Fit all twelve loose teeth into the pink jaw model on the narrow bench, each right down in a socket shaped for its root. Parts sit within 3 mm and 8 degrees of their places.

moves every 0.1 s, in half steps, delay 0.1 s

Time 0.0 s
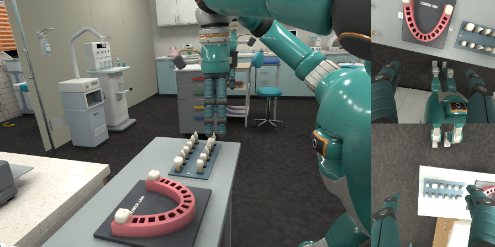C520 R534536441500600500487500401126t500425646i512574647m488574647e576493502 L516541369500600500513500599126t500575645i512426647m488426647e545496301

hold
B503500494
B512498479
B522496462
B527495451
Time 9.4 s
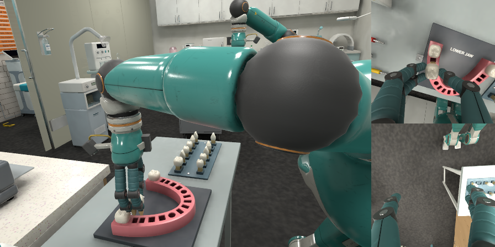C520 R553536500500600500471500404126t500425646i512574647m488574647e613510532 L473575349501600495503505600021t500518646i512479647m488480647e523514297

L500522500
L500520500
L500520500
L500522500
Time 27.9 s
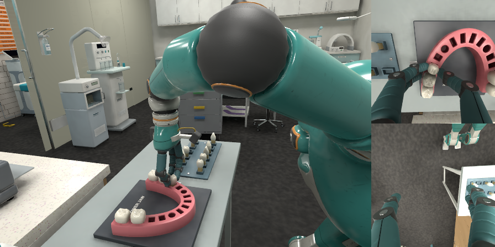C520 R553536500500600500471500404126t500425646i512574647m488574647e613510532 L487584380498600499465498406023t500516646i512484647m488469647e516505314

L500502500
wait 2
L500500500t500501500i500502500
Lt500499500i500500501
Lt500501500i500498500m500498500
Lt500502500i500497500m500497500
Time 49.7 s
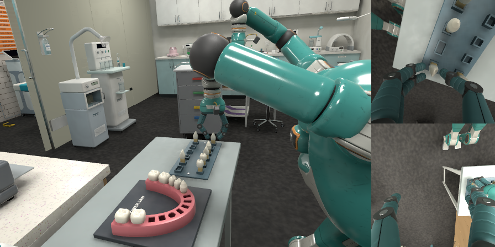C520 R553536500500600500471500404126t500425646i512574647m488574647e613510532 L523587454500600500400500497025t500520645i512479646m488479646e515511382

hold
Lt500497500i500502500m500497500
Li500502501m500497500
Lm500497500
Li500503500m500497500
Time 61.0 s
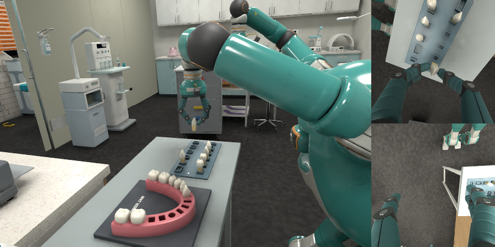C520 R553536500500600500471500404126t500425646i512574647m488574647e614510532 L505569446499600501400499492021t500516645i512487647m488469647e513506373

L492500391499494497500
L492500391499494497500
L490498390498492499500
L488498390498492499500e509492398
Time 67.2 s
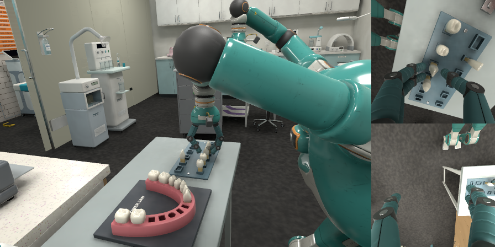C520 R553536500500600500471500404126t500425646i512574647m488574647e613510532 L514587426500600500400500497028t500523645i512479646m488478647e507508353

Lt500502500i500499500m500499500
Lt500498501i500502500m500497500
Li500502500
Lt500498501m500496500
Lt500497500i500502500m500496500
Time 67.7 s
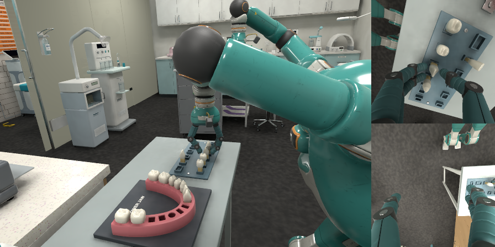C520 R553536500500600500471500404126t500425646i512574647m488574647e613510532 L514587426500600500400500497024t500520646i512482646m488477646e507508353

Lt500497500i500502501
Lm500496501
Li500503500m500496500
Li500504499m500496500
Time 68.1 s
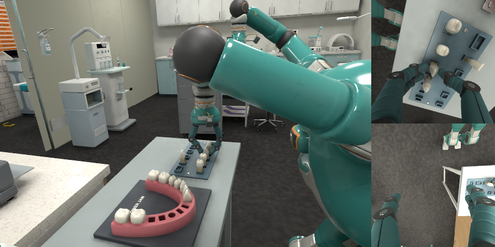C520 R553536500500600500471500404126t500425646i512574647m488574647e613510532 L514587426500600500400500497022t500518646i512483647m488474646e507508353

Li500504499m500497500
Li500504499m500497500
hold
hold
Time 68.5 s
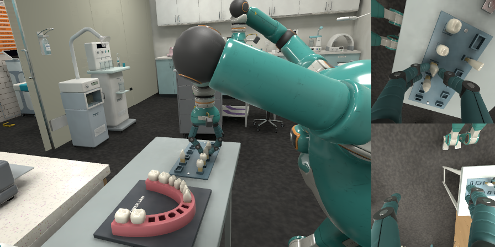C520 R553536500500600500471500404126t500425646i512574647m488574647e613510532 L514587426500600500400500497022t500518646i512486646m488470647e507508353

L500480500t500499499
L500456500t500498499
L499432497500502500500
L497420489500504500500t500497499
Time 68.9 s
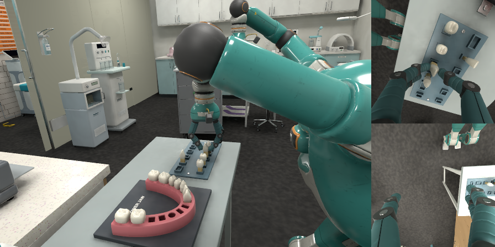C520 R553536500500600500471500404126t500425646i512574647m488574647e613510532 L514582426500600501400500496023t500518645i512487646m488469646e508506352

L488436457500504500500
L481466421500506500500e509486419
L475486400500508500500e510498402
L474494395500506500500e513506397
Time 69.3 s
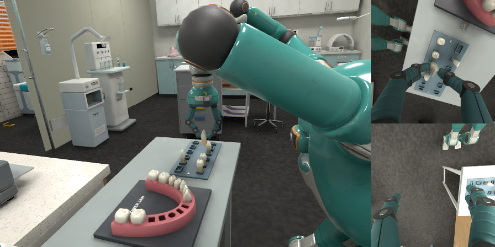C520 R553536500500600500471500404126t500425646i512574647m488574647e614510532 L512570416500600501400500500022t500517645i512487646m488469646e510502341

L475498398498506499500e516514400
L473498397498506499500e524514403
L473498397498506499500
L475496398500506500500
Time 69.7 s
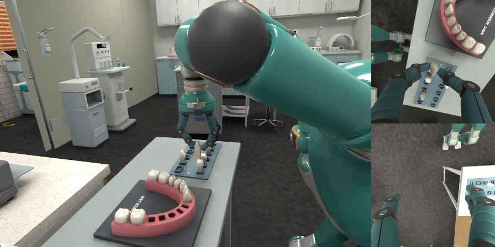C520 R553536500500600500471500404126t500425646i512574647m488574647e613510532 L505569391500600501400500505022t500517645i512487646m488469646e516505314

L476498396500508500500
L475500398498508499500
L475504404498506499500
L478512416497504501500
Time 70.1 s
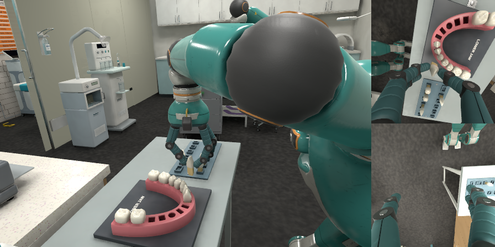C520 R553536500500600500471500404126t500425646i512574647m488574647e613510532 L500568371500600501401500510022t500517645i512487646m488469646e523510299

L486526445497504501500
L495536477
L499528496500502500500
hold
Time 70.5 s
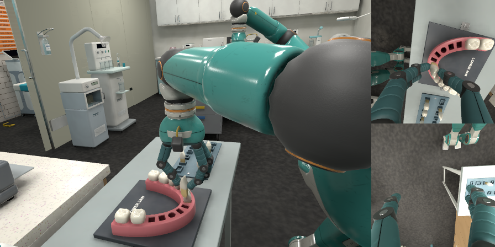C520 R553536500500600500471500404126t500425646i512574647m488574647e613510532 L497573359500600500401499513022t500517645i512487646m488469646e529514290

hold
hold
L499510502
L499520504502498501500e499498502
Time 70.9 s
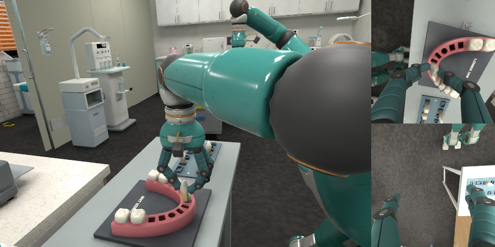C520 R553536500500600500471500404126t500425646i512574647m488574647e613510532 L497575359499600501401499514022t500517645i512487646m488469646e529515290

L499524502
L500522500
L500522500
L500522500
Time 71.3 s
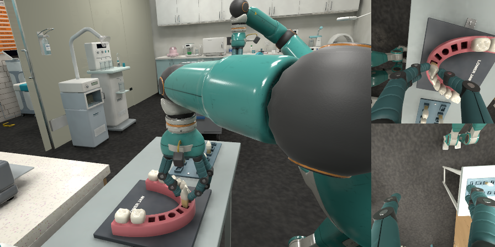C520 R553536500500600500471500404126t500425646i512574647m488574647e613510532 L497580359499600501401499513022t500517645i512487646m488469646e528515290

L500522500
L500520500
L500512500
hold
